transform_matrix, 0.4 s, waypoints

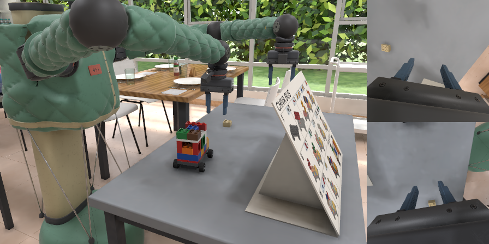R 678 -74 847, 0 -1 -100, -100 5 0, 50. L 897 103 926, 0 0 -100, 100 -4 0, 67. Base. Camera 874 -1082 1154, -29 90 -32, 95 30 -2
right matrix: -0.051 -0.999 -0.001 0.678 -0.999 0.051 -0.007 -0.074 0.007 0.001 -1.000 0.847; gripper: 0.050
left matrix: 0.037 0.999 0.004 0.897 0.999 -0.037 -0.002 0.103 -0.002 0.004 -1.000 0.926; gripper: 0.067
base: 0.000 0.000 0.000

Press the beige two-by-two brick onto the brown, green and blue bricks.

right matrix: -0.060 -0.998 -0.001 0.694 -0.998 0.060 0.001 0.066 -0.001 0.001 -1.000 0.789
left matrix: 0.037 0.999 0.004 0.897 0.999 -0.037 -0.001 0.104 -0.001 0.004 -1.000 0.926
